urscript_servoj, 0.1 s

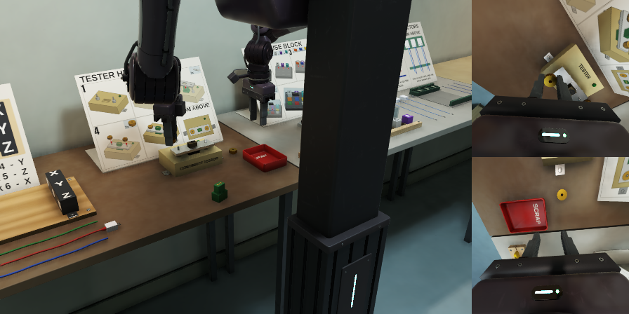R joints 40 39 -66 79 -70 -34 26, 444 -215 117, 0 0 -100, 100 -1 0, 42. L joints 16 2 -21 70 -49 -80 112, 470 73 110, 1 0 -100, 70 -72 0, 24. Torso joints 944. Base. Camera -576 530 602, 75 -49 -44, -55 -84 -1
servoj([0.6951, 0.6822, -1.1452, 1.3825, -1.2202, -0.5881, 0.4551]) # right
rq_move(157) # right
servoj([0.2742, 0.0401, -0.3588, 1.2246, -0.8561, -1.4024, 1.9592]) # left
rq_move(199) # left
set_torso([0.944])
set_base([0.000, 0.000, 0.0000])

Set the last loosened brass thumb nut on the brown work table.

servoj([0.6955, 0.6811, -1.1455, 1.3801, -1.2194, -0.5875, 0.4535]) # right
servoj([0.2679, 0.1157, -0.3227, 1.2528, -1.0989, -1.3530, 1.7636]) # left
rq_move(221) # left
set_base([0.000, 0.000, -0.0001])
